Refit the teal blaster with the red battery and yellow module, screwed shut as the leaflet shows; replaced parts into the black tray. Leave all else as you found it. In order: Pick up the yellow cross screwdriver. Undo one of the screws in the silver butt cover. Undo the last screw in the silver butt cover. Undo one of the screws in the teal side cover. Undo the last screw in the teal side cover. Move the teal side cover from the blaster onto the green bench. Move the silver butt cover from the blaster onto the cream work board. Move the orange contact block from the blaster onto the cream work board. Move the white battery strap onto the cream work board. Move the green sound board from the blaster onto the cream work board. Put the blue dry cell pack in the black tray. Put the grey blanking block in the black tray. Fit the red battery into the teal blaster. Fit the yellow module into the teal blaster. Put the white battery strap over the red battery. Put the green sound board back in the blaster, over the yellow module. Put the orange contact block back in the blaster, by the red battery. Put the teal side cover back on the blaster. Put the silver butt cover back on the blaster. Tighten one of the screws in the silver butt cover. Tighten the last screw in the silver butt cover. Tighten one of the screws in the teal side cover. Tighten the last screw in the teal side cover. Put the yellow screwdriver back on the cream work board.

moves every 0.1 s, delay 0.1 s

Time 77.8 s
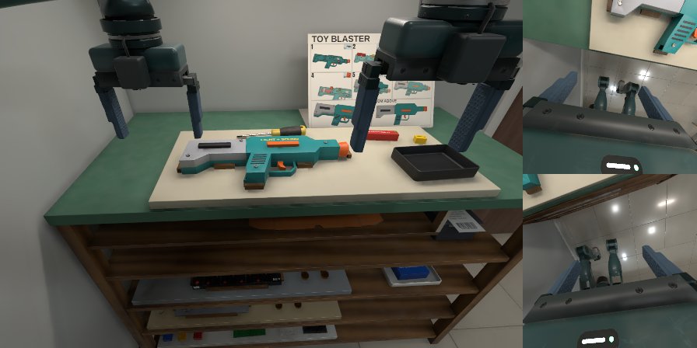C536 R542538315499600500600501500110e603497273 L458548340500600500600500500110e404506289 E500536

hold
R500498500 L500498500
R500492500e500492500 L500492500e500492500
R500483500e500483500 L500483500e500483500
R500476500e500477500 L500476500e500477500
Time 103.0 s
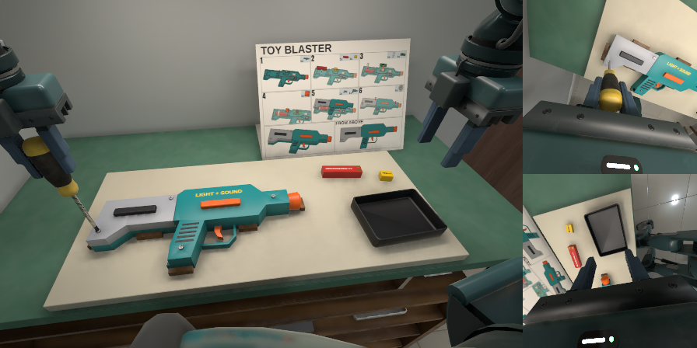C543 R568563328500600500512500401052e621537285 L423564317499600498589501546029e382513255 E481543

L497503501501446500500e502492497
L498503500501446501500
L498503500501445501500
L497503500500445500500e501493496
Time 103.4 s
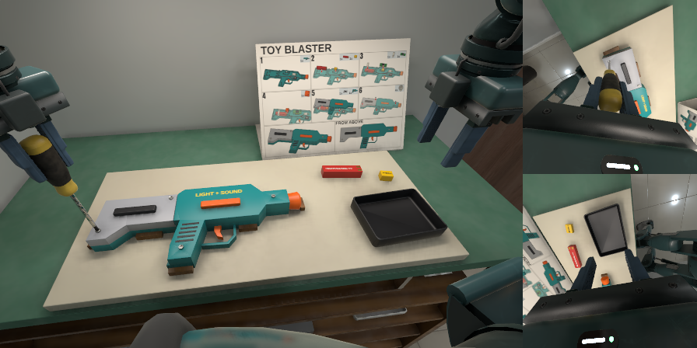C543 R568563328500600500512500401052e621537285 L422563317500600498530501595029e382510254 E481543

L497503500500449500500
L498503500500467501500
hold
hold
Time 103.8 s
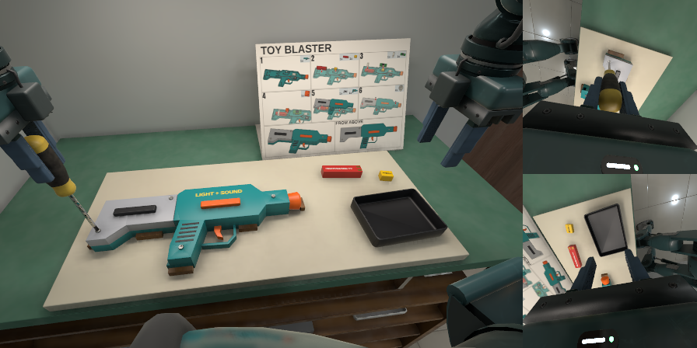C543 R568563328500600500512500401052e621537285 L422563317501600498482502598029e383508253 E481543

hold
L499499499
L500496499501504500500
L500496499500524500500
L502497500500546501500e500504503
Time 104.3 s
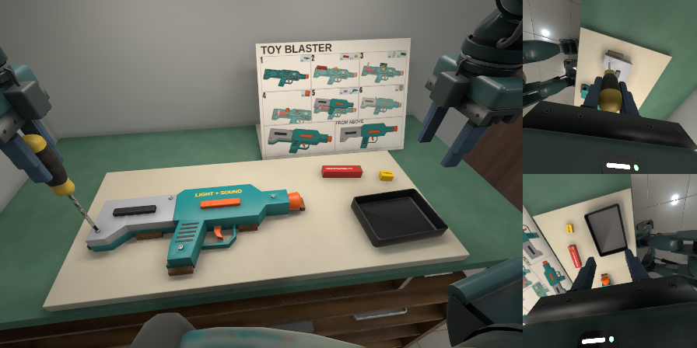C543 R568563328500600500512500401052e621537285 L422562316501600499496501600029e382508252 E481543

L502500501500558501500
L502500501500559500500
L501500500499560500500e498507503
L501500500500560500500
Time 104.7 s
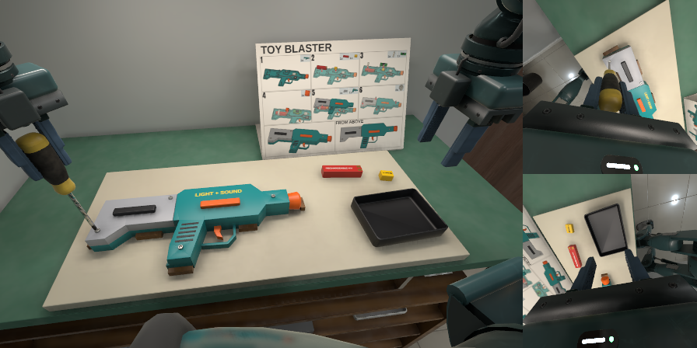C543 R568562328500600500512500401052e621537285 L423562317499600499573502569029e382511254 E481543

L502500499500560500500
L502500498499560500500e498507502
L501500499500559500500
L501500499500560500500
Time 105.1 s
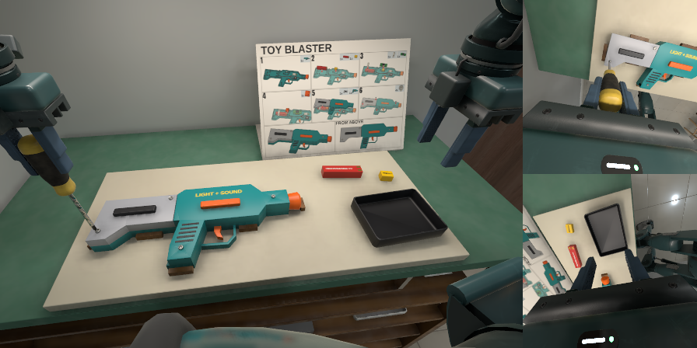C543 R568563328500600500512500401052e621537284 L423562316499600499599501489029e381515255 E481543

L500500498500560500500e498506500
L500500498500560500500
L500499498500560500500
L500500498500560500500e497507500
